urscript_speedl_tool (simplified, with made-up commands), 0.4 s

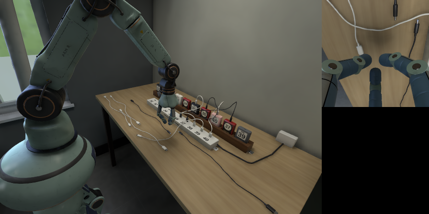R 51 428 644, 5 100 -7, 100 -5 -2, 14, tips 0 -15 147, 13 7 146, -13 7 146. Base. Camera 556, 2 48 88, 100 -3 0

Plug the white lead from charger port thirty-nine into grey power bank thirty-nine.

speedl(in_tool([-0.002, -0.083, 0.012, 0.60, 0.15, 0.30]), a=5)
rq_move(231)
set_thumb([0.000, 0.000, 0.000])
set_index([0.000, 0.000, 0.000])
set_middle([0.000, 0.000, 0.000])
set_base([0.000, 0.000, 0.000])
